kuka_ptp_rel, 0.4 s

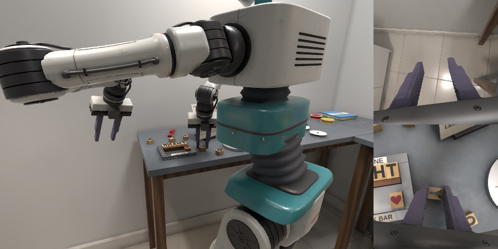R joints 82 2 -111 114 -116 96 156, 328 -31 828, 30 -25 -92, -63 -78 0, 28. L joints 66 72 -76 125 -128 75 48, 480 331 914, 48 10 -87, -10 -98 -17, 46. Torso joints 376. Base. Camera -264 559 1174, 73 -62 -29, -65 -76 -1

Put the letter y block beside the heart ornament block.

R: PTP_REL {A1 0.70, A2 0.19, A3 0.96, A4 0.68, A5 0.94, A6 0.70, A7 -0.05}
R: GRIP(21.0)
